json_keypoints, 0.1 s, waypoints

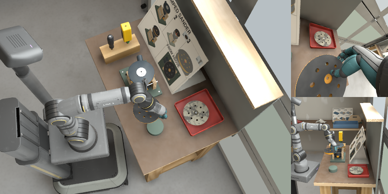R 419 -1 187, -11 8 -99, 84 -53 -13, 36, tips 13 13 105, 18 61 105, 3 63 105. Base. Camera 290 -395 1586, 6 32 -95, 99 -16 1
{"arm": {"points": [432.0, -10.3, 305.5, 395.5, 13.9, 190.3, 442.8, -15.8, 182.8], "thumb": [12.8, 13.0, 104.7], "index": [17.9, 61.3, 105.2], "middle": [3.1, 62.5, 105.3]}, "base": [0.0, 0.0, 0.000]}

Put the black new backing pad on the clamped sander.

{"arm": {"points": [412.6, 59.1, 353.5, 381.9, 78.6, 237.2, 417.5, 56.6, 231.8], "thumb": [13.5, 30.0, 101.6], "index": [17.5, 51.6, 103.2], "middle": [3.2, 57.2, 104.1]}, "base": [0.3, 0.3, 0.000]}
